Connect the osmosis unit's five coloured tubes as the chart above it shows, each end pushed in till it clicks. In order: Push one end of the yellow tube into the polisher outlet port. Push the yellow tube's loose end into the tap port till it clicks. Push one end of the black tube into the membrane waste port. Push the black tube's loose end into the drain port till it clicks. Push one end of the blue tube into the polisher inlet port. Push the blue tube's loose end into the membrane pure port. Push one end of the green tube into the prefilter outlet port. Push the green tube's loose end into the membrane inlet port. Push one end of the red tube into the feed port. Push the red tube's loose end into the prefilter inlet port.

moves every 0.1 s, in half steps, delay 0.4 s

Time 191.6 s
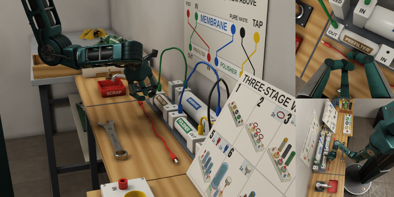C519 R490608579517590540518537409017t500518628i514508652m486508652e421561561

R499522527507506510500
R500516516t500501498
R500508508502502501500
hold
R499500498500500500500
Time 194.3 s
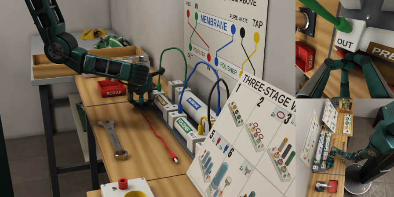C519 R487622596501586551498551414007t500517630i509505651m492505651e425560563

Rm517490489
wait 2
R494486500
R489474499t500500501
R491476498i483490489
R496486499
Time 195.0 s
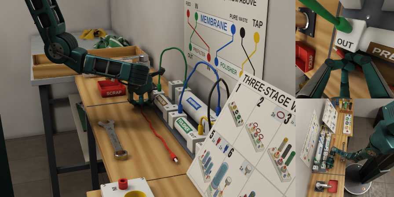C519 R487622596501586551498551414008t500518627i509505651m492505651e425560563

Rt500499501i482490488
Rt500499502
Rt500500501
Rt500501498i481489488
R496494501t500501497
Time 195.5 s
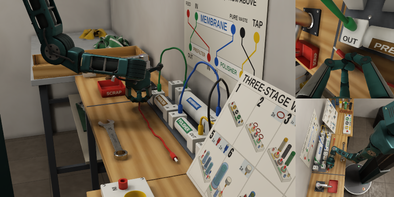C519 R485618596501586551498551414008t500518628i509505651m492505651e422561564

R478466504496494501500
R460438511492488500500
R444434524483476499500
R442446537476468496500
R462462544471464492500
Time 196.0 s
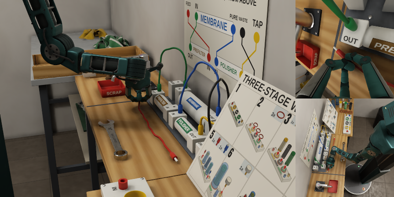C519 R484615596500587550499550413008t500518627i508505652m492505651e420562564

R490472544471464485500
R517474547471466479500t500500501
R539472549474468474500
R552470552475470470500t500499501
R558468552476474465500t500499501
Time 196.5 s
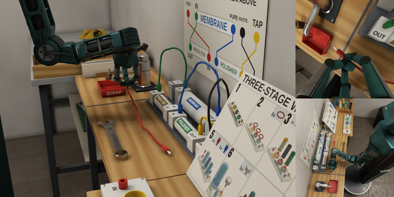C519 R473602605496596529526529408008t500518627i508505652m492505651e415563569

R562468551473476464500t500499502
R563470549471478464500
R557474542466482468500
R551480534463486471500t500501497
R543490519459488474500
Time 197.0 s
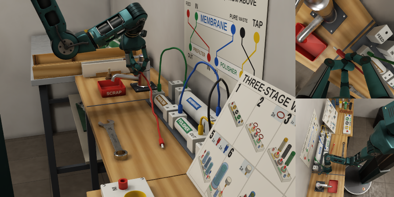C519 R487595617519598506553495415008t500517629i508505652m492505651e427559578

R537498506456490477500
R539500491456492477500
R544500479456494475500
R553498468457492473500
R561494464461490471500
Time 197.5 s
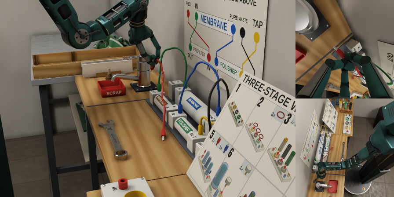C519 R501590623543587477557454432008t500518627i508505652m492505651e434554590

R557496467466488474500
R549502474469488479500t500500501
R536514482479490485500
R523522487487494491500t500499501
R510518493493496496500t500499502
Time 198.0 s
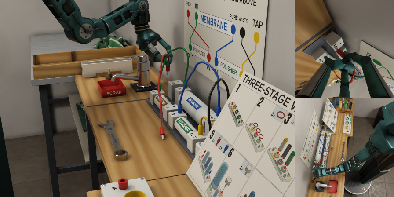C519 R515589615564561453547421460008t500518627i508505652m492505651e436551595

R503508497
Rt500500502
hold
Rt500501498
Rt500501497
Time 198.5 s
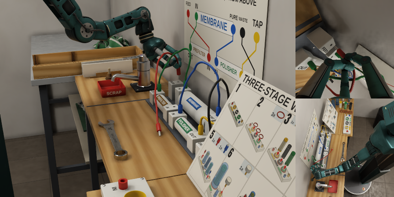C519 R521592612571550450542414472007t500517629i508505652m492504651e436551596

hold
hold
R502502499498500507500
R502506501494500516500
R502508501
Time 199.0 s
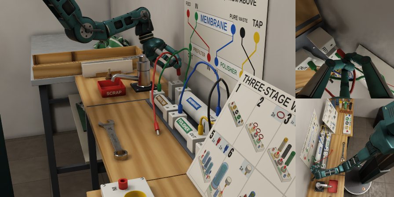C519 R521592612571550450542414472008t500518627i508505652m492504651e436551596

R501512502
R500512500501500502500t500499501
R498508501
hold
R500504500t500500501
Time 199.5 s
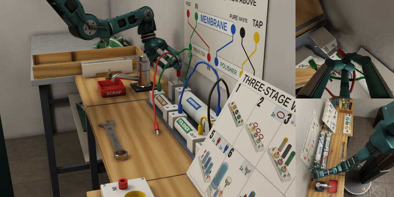C519 R522594612567554449548416474008t500518627i508505652m492504651e439549597

Rt500500502
hold
hold
Rt500500498
Rt500500497
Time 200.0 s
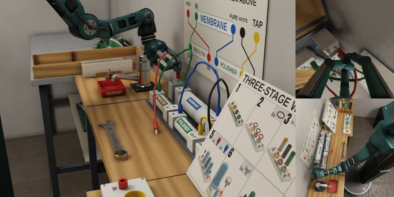C519 R521596612566555449549417474007t500517629i508505652m492504651e439549597

R499508498
R499518498t500500498
R498524499
R495528497
R497528497
R497532497t500500501
R495532497
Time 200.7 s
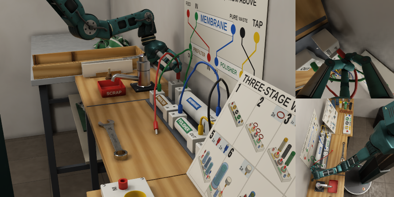C519 R521597612567554449548416474008t500518626i508505652m492504651e439549597

R495534495t500500501
Rt500500501
Rt500500502
hold
hold
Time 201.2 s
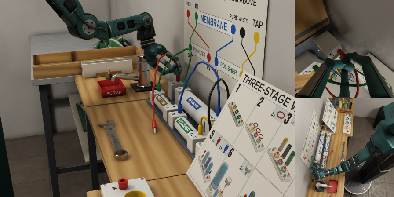C519 R521600613568553449547415474008t500518627i509505652m492505651e439549597

hold
hold
R499518496
R499510496
R501502498
